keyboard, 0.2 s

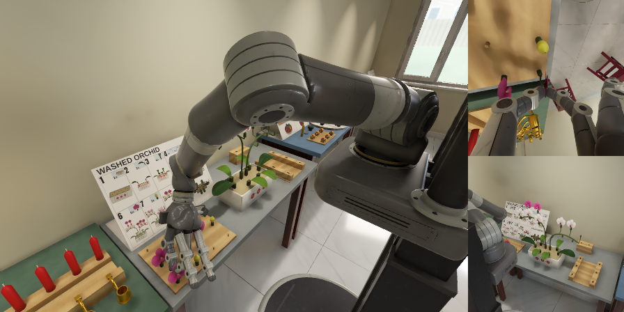R -145 570 401, -7 85 -52, 74 -31 -60, 0, tips 0 -13 175, 30 113 167, 0 9 177, -30 118 163. Base. Camera 642, 1 48 88, 100 -3 0

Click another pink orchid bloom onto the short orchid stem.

> r1 index 0 -4 3 ring 0 -5 4
